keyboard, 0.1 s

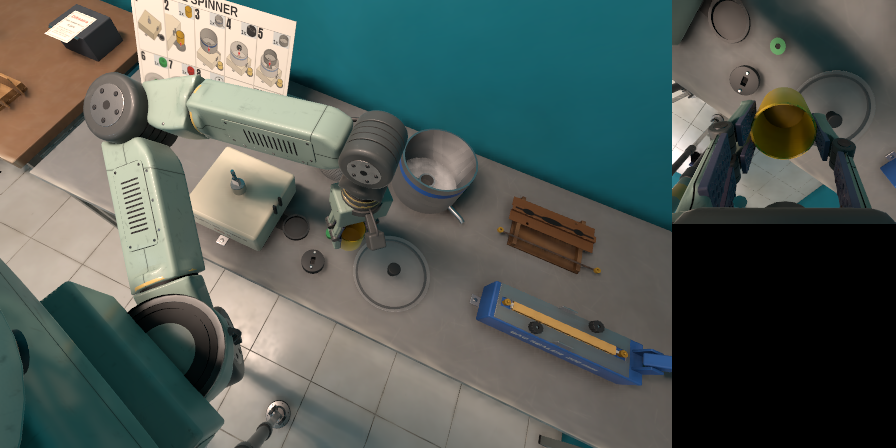R 68 552 236, 1 100 0, 96 -1 28, 53. Base. Camera 726, 6 91 41, 100 -7 0

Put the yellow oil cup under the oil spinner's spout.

> a20 r3 w13 q3 x3
